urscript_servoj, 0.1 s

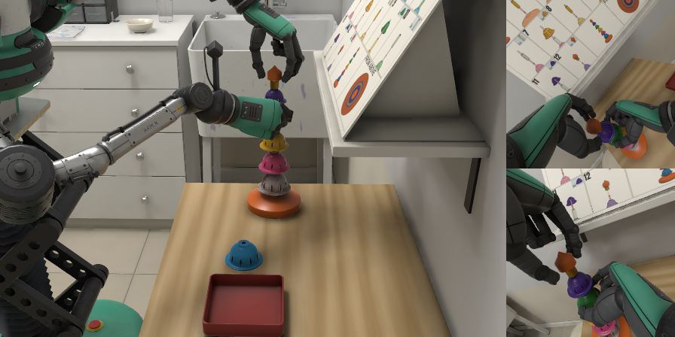R joints 46 35 -51 104 28 -41 95, 587 3 211, 22 81 -54, 97 -26 1, 23, tips 16 20 125, 17 71 125, 6 45 63, -10 43 56, -22 42 51. L joints 105 27 -91 89 70 -68 48, 586 9 305, 0 2 -100, -95 31 0, 36, tips 15 -21 124, 24 -72 126, 7 -72 125, -10 -40 66, -21 -39 59. Torso joints 257. Base. Camera 590 -1102 653, -4 89 -45, 100 4 -1
servoj([0.8002, 0.6177, -0.8921, 1.8140, 0.4806, -0.7126, 1.6667]) # right
rq_move(194) # right
set_thumb([0.016, 0.020, 0.125]) # right
set_index([0.017, 0.071, 0.125]) # right
set_middle([0.006, 0.045, 0.063]) # right
set_ring([-0.010, 0.043, 0.056]) # right
set_little([-0.022, 0.042, 0.051]) # right
servoj([1.8323, 0.4707, -1.5836, 1.5491, 1.2288, -1.1853, 0.8410]) # left
rq_move(159) # left
set_thumb([0.015, -0.021, 0.124]) # left
set_index([0.024, -0.072, 0.126]) # left
set_middle([0.007, -0.072, 0.125]) # left
set_ring([-0.010, -0.040, 0.066]) # left
set_little([-0.021, -0.039, 0.059]) # left
set_torso([0.257])
set_base([0.000, 0.000, 0.0000])

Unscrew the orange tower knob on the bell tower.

servoj([0.7986, 0.6142, -0.8970, 1.8058, 0.4791, -0.7137, 1.6646]) # right
rq_move(233) # right
set_thumb([0.015, 0.041, 0.120]) # right
set_index([0.018, 0.050, 0.119]) # right
set_ring([-0.010, 0.044, 0.055]) # right
servoj([1.7591, 0.5113, -1.4952, 1.4602, 1.4812, -1.0599, 0.2308]) # left
set_thumb([0.014, -0.021, 0.124]) # left
set_index([0.024, -0.073, 0.126]) # left
set_base([0.000, 0.000, 0.0001])
